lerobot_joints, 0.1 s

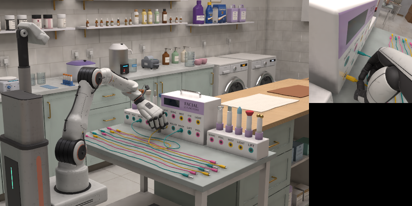R joints -20 23 89 -67 82 110, 711 65 49, 36 2 -93, 1 -100 -2, 0, tips 24 58 155, 26 79 157, 9 61 105, -14 57 94, -30 55 84. Torso joints 309. Base. Camera -1011 -1598 746, 69 69 -22, 70 -71 0
{"j1.pos": -19.6, "j2.pos": 23.3, "j3.pos": 89.0, "j4.pos": -67.2, "j5.pos": 81.5, "j6.pos": 109.9, "grip.pos": 0, "thumb_x.pos": 24.2, "thumb_y.pos": 57.6, "thumb_z.pos": 154.5, "index_x.pos": 25.9, "index_y.pos": 78.7, "index_z.pos": 156.9, "middle_x.pos": 8.5, "middle_y.pos": 61.3, "middle_z.pos": 104.5, "ring_x.pos": -14.1, "ring_y.pos": 56.8, "ring_z.pos": 93.7, "little_x.pos": -30.4, "little_y.pos": 55.3, "little_z.pos": 84.4, "t1.pos": 308.7, "forward.pos": 0.0, "left.pos": 0.0, "turn_left.pos": 0.0}

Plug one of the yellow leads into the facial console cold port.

{"j1.pos": -19.6, "j2.pos": 23.3, "j3.pos": 88.9, "j4.pos": -67.1, "j5.pos": 81.6, "j6.pos": 109.8, "grip.pos": 0, "thumb_x.pos": 25.2, "thumb_y.pos": 61.6, "thumb_z.pos": 152.5, "index_x.pos": 27.9, "index_y.pos": 70.6, "index_z.pos": 154.0, "middle_x.pos": 8.5, "middle_y.pos": 61.3, "middle_z.pos": 100.5, "ring_x.pos": -14.1, "ring_y.pos": 56.8, "ring_z.pos": 89.7, "little_x.pos": -29.4, "little_y.pos": 56.3, "little_z.pos": 80.4, "t1.pos": 308.7, "forward.pos": 0.1, "left.pos": 0.0, "turn_left.pos": 0.0}
